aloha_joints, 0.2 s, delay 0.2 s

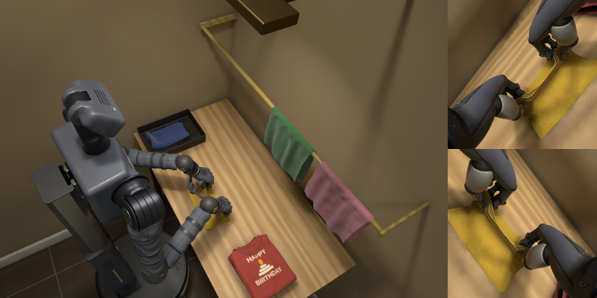R joints -12 13 -11 116 8 -72 4, 392 -184 850, -13 -3 -99, 97 20 -13, 0, tips 16 43 122, 21 57 125, 4 56 124, -13 53 122, -28 55 109. L joints 11 5 -48 98 1 -74 22, 411 -42 852, -11 5 -99, -87 47 12, 0, tips 16 -43 122, 21 -57 125, 4 -58 124, -12 -53 121, -28 -56 109. Torso joints 836. Base. Camera -33 -696 2248, 38 45 -81, 80 -60 4
[0.190, 0.090, -0.834, 1.716, 0.023, -1.287, 0.379, 0.00, 0.016, -0.043, 0.122, 0.021, -0.057, 0.125, 0.004, -0.058, 0.124, -0.012, -0.053, 0.121, -0.028, -0.056, 0.109, -0.211, 0.231, -0.198, 2.022, 0.141, -1.250, 0.078, 0.00, 0.016, 0.043, 0.122, 0.021, 0.057, 0.125, 0.004, 0.056, 0.124, -0.013, 0.053, 0.122, -0.028, 0.055, 0.109, 0.836, 0.000, 0.000, 0.000]

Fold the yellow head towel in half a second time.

[0.228, 0.060, -0.826, 1.609, 0.050, -1.270, 0.361, 0.00, 0.017, -0.052, 0.118, 0.021, -0.049, 0.122, 0.004, -0.056, 0.123, -0.012, -0.053, 0.121, -0.028, -0.057, 0.109, -0.150, 0.226, -0.208, 1.923, 0.159, -1.257, 0.060, 0.00, 0.017, 0.052, 0.118, 0.020, 0.049, 0.122, 0.005, 0.055, 0.123, -0.013, 0.053, 0.122, -0.028, 0.055, 0.109, 0.836, 0.000, 0.000, 0.000]
